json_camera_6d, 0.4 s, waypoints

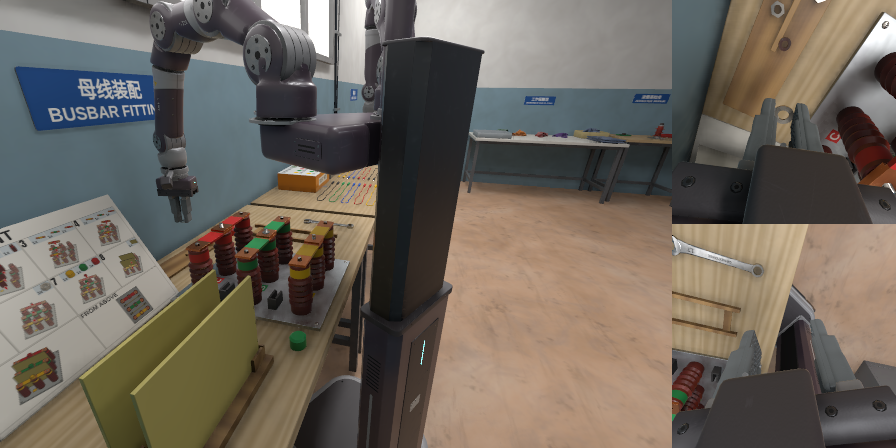R 121 -241 1144, -2 92 39, 98 -5 18, 50. L -455 -20 927, -3 92 40, 100 3 2, 18. Base. Camera 1351, 1 -92 -39
{"right": {"position": [0.121, -0.241, 1.144], "rotation": [-0.181, -0.383, 0.906, 0.983, -0.049, 0.175], "gripper": 0.050}, "left": {"position": [-0.455, -0.020, 0.927], "rotation": [-0.010, -0.400, 0.917, 0.999, 0.028, 0.023], "gripper": 0.018}, "base": [0.000, 0.000, 0.000]}

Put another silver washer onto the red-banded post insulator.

{"right": {"position": [0.121, -0.241, 1.144], "rotation": [-0.181, -0.384, 0.905, 0.983, -0.048, 0.176], "gripper": 0.050}, "left": {"position": [-0.370, -0.043, 0.872], "rotation": [-0.010, -0.393, 0.920, 1.000, 0.016, 0.018], "gripper": 0.014}, "base": [0.000, 0.000, 0.000]}
